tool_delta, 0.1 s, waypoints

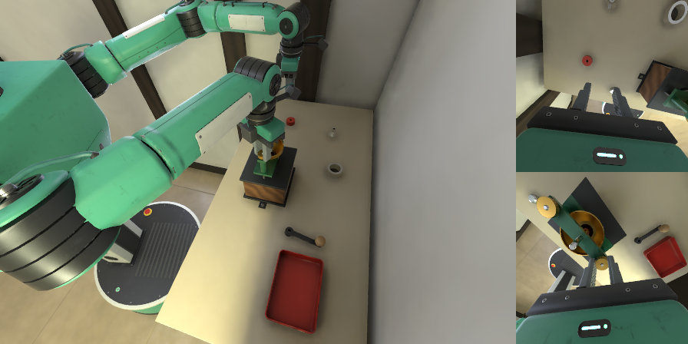R -18 454 403, 0 100 0, 68 0 -73, 22. L 77 474 707, -1 100 0, -20 -1 -98, 42. Base. Camera 1474, -5 80 60, 100 6 0

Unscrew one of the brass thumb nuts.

R500501499500500440478 L500500500 B501500500
